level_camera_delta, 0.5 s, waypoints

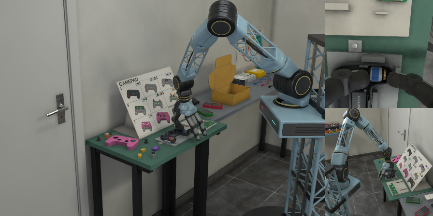R 128 853 2029, 8 99 9, 77 0 -63, 24, tips 0 -25 158, 30 98 175, 0 22 161, -30 98 175. Camera 1683, 0 34 94, 100 -1 0

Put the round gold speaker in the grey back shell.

R450450470500501500499t500501500i500526482m500500500r500526482
